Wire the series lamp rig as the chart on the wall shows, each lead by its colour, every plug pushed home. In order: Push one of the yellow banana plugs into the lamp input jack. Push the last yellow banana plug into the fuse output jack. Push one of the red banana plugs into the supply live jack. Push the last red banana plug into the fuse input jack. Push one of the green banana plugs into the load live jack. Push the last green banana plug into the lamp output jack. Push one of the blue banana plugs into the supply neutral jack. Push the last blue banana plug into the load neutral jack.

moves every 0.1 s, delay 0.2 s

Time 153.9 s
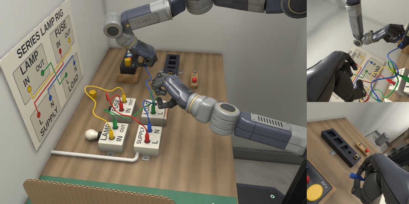C540 R495650486499600504600501509002t518534606i519557608m507545563r490543556l478542551e541578481 L501633418421552533523574437015t517474606i518432608m506457574r490460566l479461559e618639359

R509492481483523502500t502517490i504483488
R508495479483523504500
R507496477484523506500
R506497477484523507500
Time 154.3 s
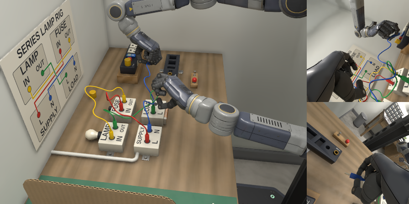C540 R498646479495598482597501478002t518534606i518557608m507545563r490543556l478542551e546579490 L501633418421552533523574437015t517474606i518432608m506457574r490460566l479461559e618639359

R506498476484523508500
R505499475485523509500
R505500474486523511500
R505502474487523512500
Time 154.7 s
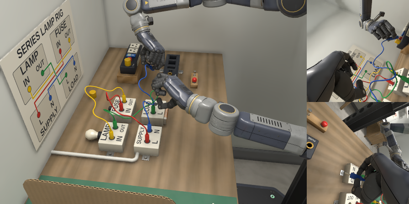C540 R499644469476590464584501446001t518534606i518557608m507545563r490543556l478542551e561585505 L501633418421552533523574437015t517474606i518432608m506457574r490460566l479461559e618639359

R505503473489523513500 L501500499
R505504470490523515500
R505508467491521514500
R504517465493517512500
